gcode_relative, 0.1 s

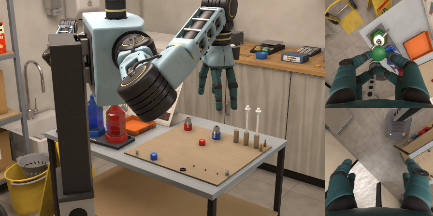R 240 -339 485, 0 0 -100, 0 100 0, 112, tips 19 -66 131, 19 66 131, -19 66 131, -19 -66 131. L -60 705 292, -1 8 -100, 100 8 -1, 21, tips 18 18 130, 19 -19 131, -19 -5 126, -19 5 126. Base. Camera -156 -1362 839, 23 92 -33, 97 -25 -1

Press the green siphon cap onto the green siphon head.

T2 G91 G1 X-0.8 Y5.0 Z-1.2 A0.2 B1.0 C0.0 S5.7
